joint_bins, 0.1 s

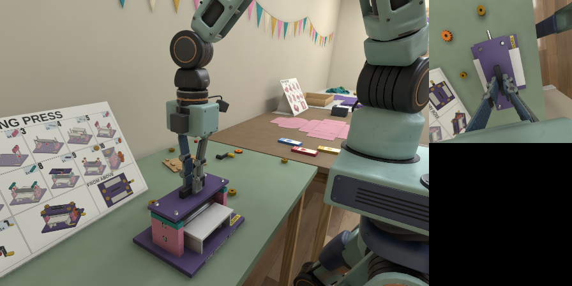R joints -65 28 -33 119 24 39 105, 361 249 934, 0 0 -100, -100 0 0, 13. Torso joints 386. Base. Camera 43 638 1203, 53 -79 -33, -83 -56 3

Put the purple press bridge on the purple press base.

129 129 129 128 129 127 127 0 128 128 128 128
